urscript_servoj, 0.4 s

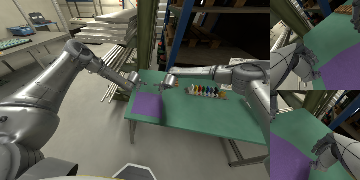R joints 86 39 -100 75 -121 46 -104, 738 -111 61, 1 0 -100, 100 -2 1, 27, tips 15 29 135, 26 72 135, 7 72 135, -11 43 71. L joints 92 37 -122 92 41 -41 110, 741 93 62, 0 0 -100, -100 2 0, 26, tips 15 -30 134, 25 -72 135, 7 -72 135, -11 -43 71. Torso joints 736. Base. Head 10 44. Camera 139 14 638, 70 13 -70, 18 -98 0
servoj([1.5000, 0.6823, -1.7532, 1.3173, -2.1084, 0.8082, -1.8193]) # right
rq_move(188) # right
set_thumb([0.015, 0.029, 0.135]) # right
set_index([0.026, 0.072, 0.135]) # right
set_middle([0.007, 0.072, 0.135]) # right
set_ring([-0.011, 0.043, 0.071]) # right
servoj([1.6050, 0.6385, -2.1278, 1.6109, 0.7183, -0.7224, 1.9236]) # left
rq_move(191) # left
set_thumb([0.015, -0.030, 0.134]) # left
set_index([0.025, -0.072, 0.135]) # left
set_middle([0.007, -0.072, 0.135]) # left
set_ring([-0.011, -0.043, 0.071]) # left
set_torso([0.736])
set_base([0.000, 0.000, 0.0000])
set_head([0.1760, 0.7684])

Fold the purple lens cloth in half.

servoj([1.4484, 0.6458, -1.7610, 1.2566, -2.1463, 0.7740, -1.8039]) # right
set_thumb([0.015, 0.028, 0.134]) # right
set_index([0.025, 0.072, 0.135]) # right
set_middle([0.007, 0.073, 0.135]) # right
set_ring([-0.011, 0.044, 0.072]) # right
servoj([1.5289, 0.5929, -2.1139, 1.5249, 0.6702, -0.7101, 1.9339]) # left
set_thumb([0.015, -0.029, 0.134]) # left
set_index([0.026, -0.072, 0.135]) # left
set_head([0.1756, 0.7714])
